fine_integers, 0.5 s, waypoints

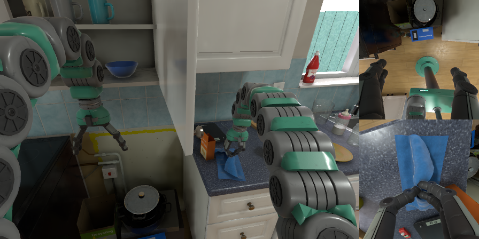R 744 -305 967, 9 4 -99, 10 99 5, 0, tips 0 -6 143, 12 6 145, -12 5 145. L 559 214 1161, 0 0 -100, 0 -100 0, 126, tips 0 75 145, 12 -74 147, -12 -74 147. Camera 41 -6 1521, 89 -6 -46, -7 -100 0
74435,-30549,96687,1491,30443,738,0,0,-579,14308,1152,550,14531,-1151,502,14500,55893,21382,116149,-31416,-1,-3,12610,0,7516,14543,1151,-7410,14652,-1151,-7410,14652

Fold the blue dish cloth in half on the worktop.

73493,-37968,97680,1824,30789,-72,0,0,1122,13310,1151,-895,13832,-1151,-855,13840,55901,21378,116146,-31415,-1,2,12610,0,7516,14544,1151,-7410,14652,-1151,-7410,14652
